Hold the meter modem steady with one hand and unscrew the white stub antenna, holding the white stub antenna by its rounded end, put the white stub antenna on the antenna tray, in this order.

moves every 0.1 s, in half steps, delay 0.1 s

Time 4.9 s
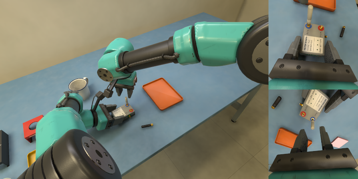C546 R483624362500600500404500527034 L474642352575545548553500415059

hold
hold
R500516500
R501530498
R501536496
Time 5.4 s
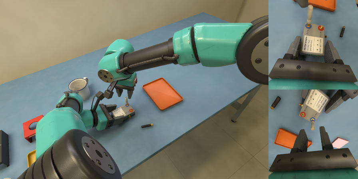C546 R483628362500600500404500527034 L474642352575545548553500415059

R500532497500500500466
R500524500
R500514500
hold
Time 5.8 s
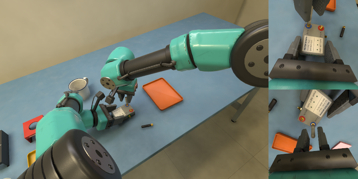C546 R483633362500600500404500527015 L474642352575545548553500415059

hold
hold
hold
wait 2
R500500500500456500500
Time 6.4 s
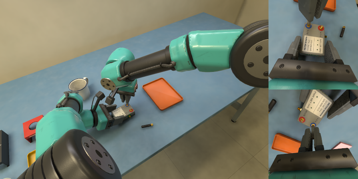C546 R483633362500600500404500527008 L474642352575545548553500415059

R500500500501414498500
R500500500501400498500
R500500500500398500500
R500500500500398500500
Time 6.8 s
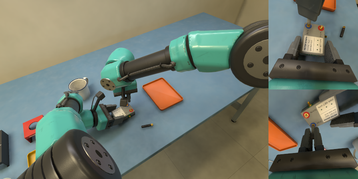C546 R483633362500600500409500458008 L474642352575545548553500415059

R502500501501400498500
R500500500501400498500
R500500500500398500500
R500500500500400500500
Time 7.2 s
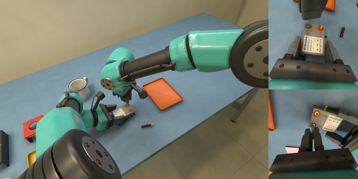C546 R483633362500600500465500406008 L474642352575545548553500415059

R502500501501400498500
R500500500501400498500
R500500500501398498500
R500500500500400500500
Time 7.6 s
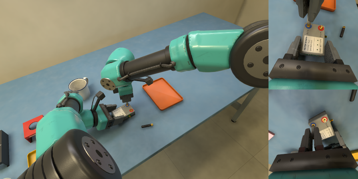C546 R483633362501600500540500409008 L474642352575545548553500415059

R502500501500400500500
R502500501501398498500
R499500502501400498500
R499500502501398498500
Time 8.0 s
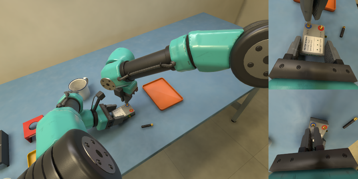C546 R483633362501600500593499463008 L474642352575545548553500415059

R500500500502398501500
R502500501502398501500
R502500501501400498500
R499500502501400498500
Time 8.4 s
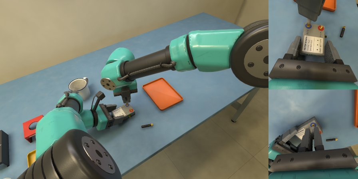C546 R483633362501600500592499539008 L474642352575545548553500415059

R499500502500400500500
R500500500502402501511
R500500500502436501500
R500500500500480500500
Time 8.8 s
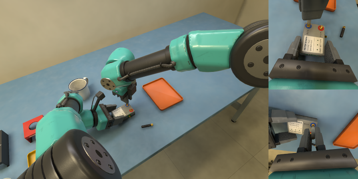C546 R483633362500600500550500587019 L474642352575545548553500415059

R500500500500536500500
R500500500500582500500
R500500500500602500500
R500500500500606500500
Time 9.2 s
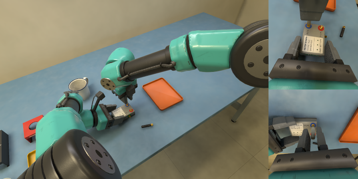C546 R483633362501600500585499553019 L474642352575545548553500415059

R500500500500606500500
R500500500500604500500
R500500500500606500500
R500500500500606500500
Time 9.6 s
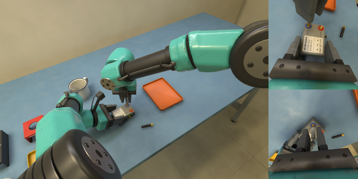C546 R483633362501600500597499475019 L474642352575545548553500415059

R500500500500606500500
R500500500500604500500
R500500500500604500500
R500500500502606501500
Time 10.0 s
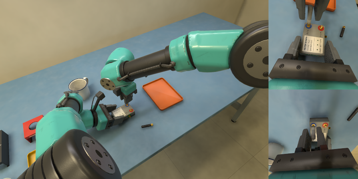C546 R483633362501600500549500413019 L474642352575545548553500415059

R500500500502604501500
R500500500499606502500
R500500500499604502500
R500500500500604500500
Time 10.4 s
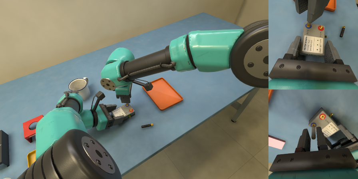C546 R483633362500600500471500404019 L474642352575545548553500415059

R500500500500606500500
R500500500499604502500
R500500500499604502500
R500500500500604500500
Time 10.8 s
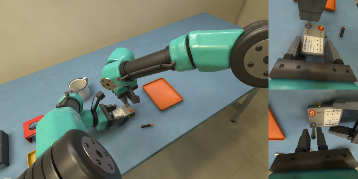C546 R483633362500600500411500455019 L474642352575545548553500415059

R500500500500606500500
R500500500500600500480
R500500500500564500500
R500500500500520500500
